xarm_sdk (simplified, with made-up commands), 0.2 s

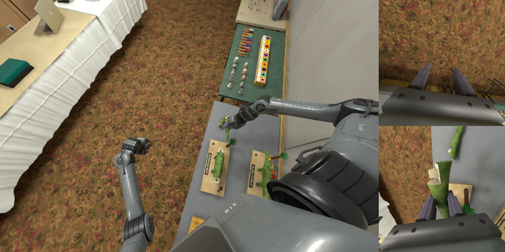R 315 -410 206, 17 26 -95, -60 -73 -31, 30. L 506 101 173, 13 -12 -98, 74 -64 18, 56. Base. Camera 206 -31 995, 30 -20 -93, -56 -83 0
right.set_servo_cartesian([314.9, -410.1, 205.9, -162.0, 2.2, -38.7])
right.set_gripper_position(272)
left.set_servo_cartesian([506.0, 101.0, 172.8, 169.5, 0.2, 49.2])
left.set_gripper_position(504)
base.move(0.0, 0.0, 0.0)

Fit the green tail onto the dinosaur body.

right.set_servo_cartesian([322.0, -387.7, 207.6, -158.8, 5.4, -46.8])
right.set_gripper_position(7)
left.set_servo_cartesian([491.4, 81.5, 174.0, 163.0, -0.3, 42.8])
